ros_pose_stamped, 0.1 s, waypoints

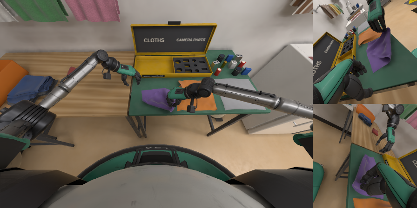R 376 -89 60, -1 0 -100, 46 89 0, 0, tips 15 40 125, 21 53 126, 4 51 125, -13 51 122, -29 52 110. L 521 146 74, 1 -1 -100, -25 97 -2, 48, tips 15 -16 124, 21 -78 125, 4 -79 125, -13 -79 122, -28 -81 109. Base. Head 0 57. Camera 90 0 567, 50 0 -87, 0 -100 0
right_pose: {position: {x: 0.3762, y: -0.0892, z: 0.0599}, orientation: {x: -0.236, y: -0.972, z: 0.000, w: 0.005}}
right_gripper: {position: 0.0000}
right_thumb: {thumb_x: 0.0153, thumb_y: 0.0400, thumb_z: 0.1249}
right_index: {index_x: 0.0214, index_y: 0.0533, index_z: 0.1262}
right_middle: {middle_x: 0.0044, middle_y: 0.0511, middle_z: 0.1252}
right_ring: {ring_x: -0.0131, ring_y: 0.0507, ring_z: 0.1224}
right_little: {little_x: -0.0291, little_y: 0.0521, little_z: 0.1098}
left_pose: {position: {x: 0.5206, y: 0.1458, z: 0.0739}, orientation: {x: -0.127, y: 0.992, z: -0.008, w: 0.003}}
left_gripper: {position: 0.0481}
left_thumb: {thumb_x: 0.0148, thumb_y: -0.0155, thumb_z: 0.1245}
left_index: {index_x: 0.0212, index_y: -0.0783, index_z: 0.1253}
left_middle: {middle_x: 0.0040, middle_y: -0.0789, middle_z: 0.1250}
left_ring: {ring_x: -0.0127, ring_y: -0.0788, ring_z: 0.1215}
left_little: {little_x: -0.0277, little_y: -0.0805, little_z: 0.1095}
base: {forward: 0.0000, left: 0.0000, turn_left: 0.000}
head: {pan: -0.002, tilt: 0.998}

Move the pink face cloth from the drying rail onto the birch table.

right_pose: {position: {x: 0.3753, y: -0.0884, z: 0.0533}, orientation: {x: -0.232, y: -0.973, z: 0.001, w: 0.006}}
right_gripper: {position: 0.0405}
right_thumb: {thumb_x: 0.0153, thumb_y: 0.0150, thumb_z: 0.1238}
right_index: {index_x: 0.0208, index_y: 0.0761, index_z: 0.1257}
right_middle: {middle_x: 0.0044, middle_y: 0.0745, middle_z: 0.1257}
right_ring: {ring_x: -0.0136, ring_y: 0.0749, ring_z: 0.1224}
right_little: {little_x: -0.0284, little_y: 0.0768, little_z: 0.1101}
left_pose: {position: {x: 0.5161, y: 0.1272, z: 0.0661}, orientation: {x: -0.139, y: 0.990, z: -0.007, w: 0.003}}
left_gripper: {position: 0.0484}
left_thumb: {thumb_x: 0.0149, thumb_y: -0.0150, thumb_z: 0.1246}
left_index: {index_x: 0.0212, index_y: -0.0774, index_z: 0.1253}
left_middle: {middle_x: 0.0040, middle_y: -0.0797, middle_z: 0.1249}
left_ring: {ring_x: -0.0127, ring_y: -0.0787, ring_z: 0.1215}
left_little: {little_x: -0.0276, little_y: -0.0808, little_z: 0.1095}
base: {forward: 0.0000, left: 0.0004, turn_left: 0.000}
head: {pan: 0.001, tilt: 0.998}
